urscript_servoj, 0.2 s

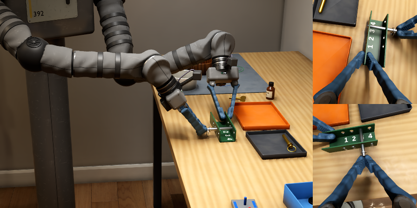R joints 65 -6 -81 57 78 -59 16, 615 238 27, 27 52 -81, 89 -47 0, 0. L joints 33 -11 47 101 133 133 61, 579 368 27, 50 -27 -82, -48 -88 0, 2. Camera 1744 -670 667, -78 51 -36, 55 83 0
servoj([1.1305, -0.1095, -1.4101, 0.9960, 1.3632, -1.0215, 0.2732]) # right
rq_move(255) # right
servoj([0.5718, -0.1996, 0.8230, 1.7639, 2.3270, 2.3213, 1.0616]) # left
rq_move(251) # left

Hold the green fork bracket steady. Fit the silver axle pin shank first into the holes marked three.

servoj([1.1355, -0.1661, -1.3984, 0.9023, 1.3763, -1.0068, 0.2236]) # right
servoj([0.5716, -0.1990, 0.8223, 1.7639, 2.3268, 2.3223, 1.0608]) # left
rq_move(254) # left
